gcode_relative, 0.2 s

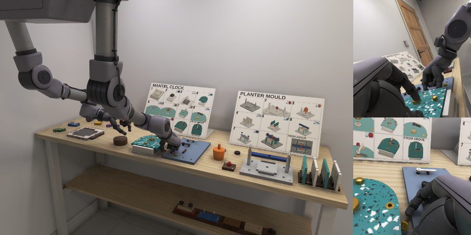R 421 -211 22, 21 38 -90, 89 -45 2, 12, tips 15 27 125, 22 66 126, 5 43 74, -11 40 66, -27 38 59. L 379 -18 95, 1 -65 -76, -43 68 -59, 6, tips 15 -32 124, 22 -61 125, 5 -44 74, -11 -40 66, -27 -38 59. Base. Camera -583 -695 511, 88 38 -28, 40 -92 2

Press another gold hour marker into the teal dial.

T1 G91 G1 X-0.1 Y0.2 Z-0.5 A0.0 B0.0 C0.0 S12.0
T2 G91 G1 X0.0 Y0.0 Z0.0 A0.0 B0.0 C0.0 S5.3
